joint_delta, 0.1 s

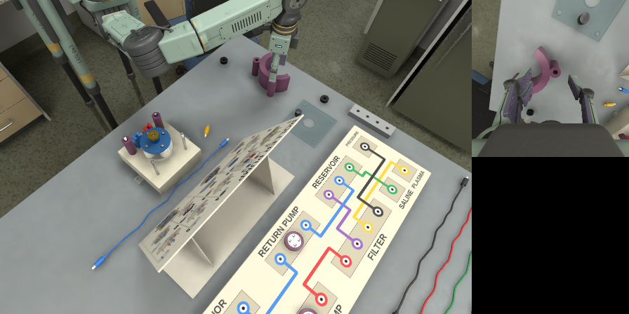R joints 21 110 -79 83 -71 102 -139, 725 219 110, 0 0 -100, 43 -90 0, 66. Torso joints 602. Base. Camera 1075 -373 783, -30 37 -88, 74 67 3

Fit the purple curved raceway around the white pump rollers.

R501497498504498497502500 B500500500
